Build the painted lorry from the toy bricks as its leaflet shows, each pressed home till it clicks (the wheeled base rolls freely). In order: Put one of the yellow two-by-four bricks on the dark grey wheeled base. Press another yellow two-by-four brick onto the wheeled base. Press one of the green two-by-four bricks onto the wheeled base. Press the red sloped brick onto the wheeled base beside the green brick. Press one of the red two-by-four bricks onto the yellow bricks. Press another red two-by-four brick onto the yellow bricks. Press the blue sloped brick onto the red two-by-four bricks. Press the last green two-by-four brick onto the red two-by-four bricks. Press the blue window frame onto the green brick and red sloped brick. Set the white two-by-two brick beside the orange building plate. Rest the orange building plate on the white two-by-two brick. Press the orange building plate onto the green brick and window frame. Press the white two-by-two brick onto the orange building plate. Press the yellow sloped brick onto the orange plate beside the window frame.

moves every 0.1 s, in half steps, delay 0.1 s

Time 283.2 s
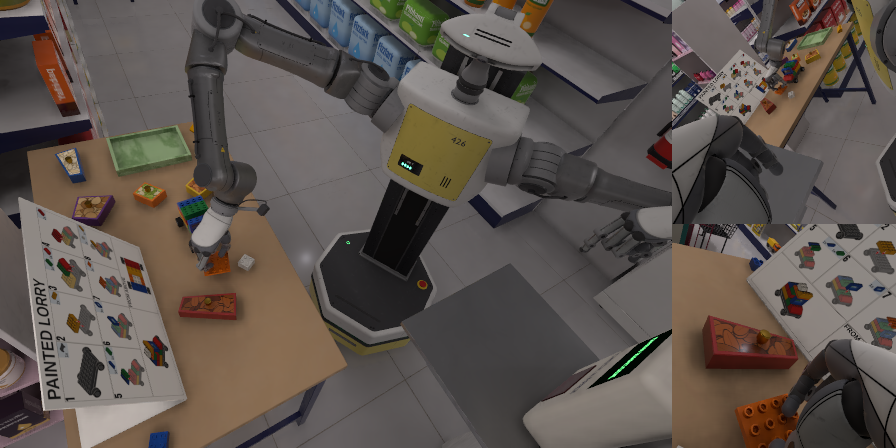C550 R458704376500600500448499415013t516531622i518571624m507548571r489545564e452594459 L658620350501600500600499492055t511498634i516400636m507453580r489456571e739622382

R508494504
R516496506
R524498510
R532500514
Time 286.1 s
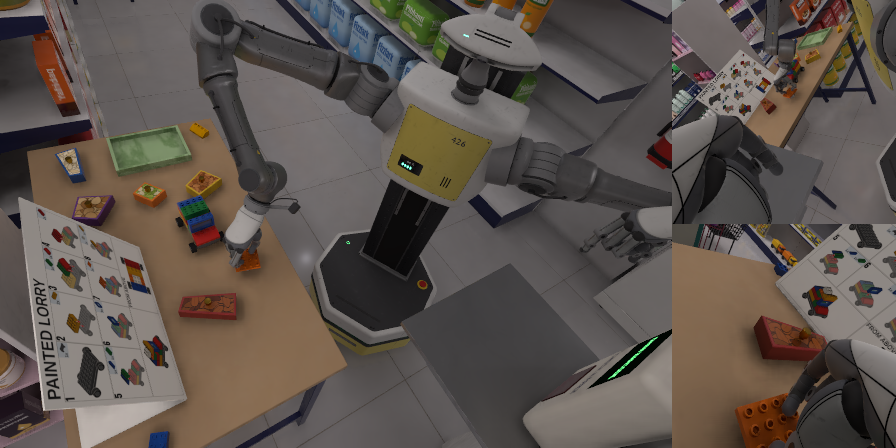C550 R476706382500600500447500415015t516529622i518571623m507548571r489545564e451597456 L658620350501600500600499492055t511498634i516400636m507453580r489456571e739622382

Rt500498500
R500496502
R500494502i499501500
R500484502m500500502r500500502
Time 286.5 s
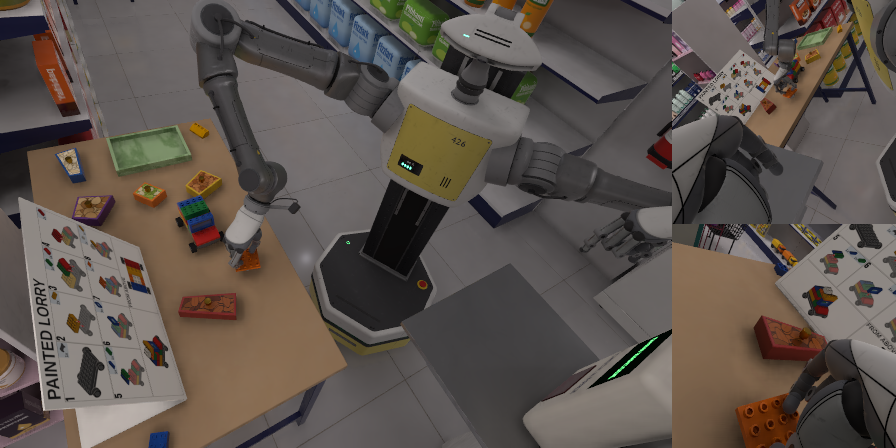C550 R476706382500600500447500415018t516527622i518574623m507548571r489545564e451597456 L658620350501600500600499492055t511498634i516400636m507453580r489456571e739622382

R500474502m500499505r500499504
R500464502m500499506r500499505
R500456502m500499506r500499505
R500464502
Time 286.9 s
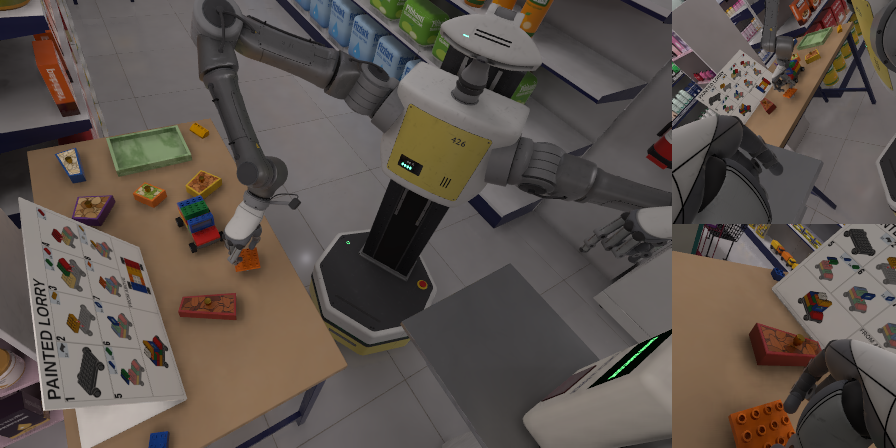C550 R476701382500600500447499415018t516526622i517575623m507547576r489544567e452594459 L658620350501600500600499492055t511498634i516400636m507453580r489456571e739622382

R502484502
R500496502m500500501r500500501
hold
hold
